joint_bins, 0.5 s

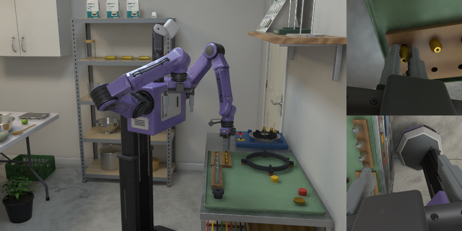R joints 152 73 67 120 65 147 -135, 346 -295 359, 0 0 -100, -81 -59 0, 94. L joints 146 3 17 128 -24 -26 52, 380 162 51, 0 0 -100, 8 -100 0, 15. Torso joints 757. Base. Camera 1060 -1536 705, -50 83 -25, 86 51 0

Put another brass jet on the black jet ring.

128 128 128 128 128 128 128 255 144 169 98 113 131 90 108 0 128 128 128 128
